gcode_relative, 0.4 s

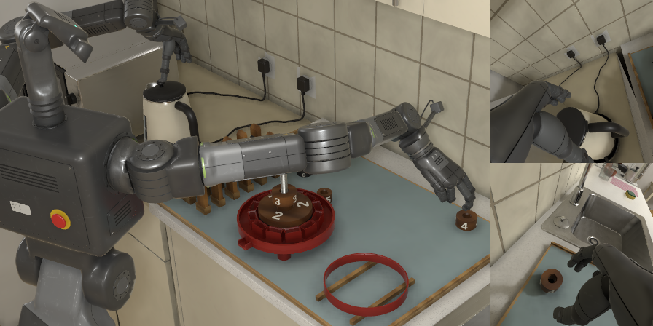R 491 -691 98, 25 -11 -96, -39 -92 0, 68, tips 15 5 124, 24 88 125, 6 88 125, -10 40 66, -22 39 60. L 530 48 288, 0 0 -100, -100 0 0, 96, tips 15 12 123, 21 -106 124, 4 -106 125, -13 -107 122, -28 -104 102. Base. Camera -1056 -1019 1186, 74 41 -53, 45 -89 -7

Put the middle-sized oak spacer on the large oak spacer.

T1 G91 G1 X13.4 Y-26.2 Z-28.9 A0.3 B0.6 C-0.1 S67.8
T2 G91 G1 X0.3 Y0.0 Z-0.1
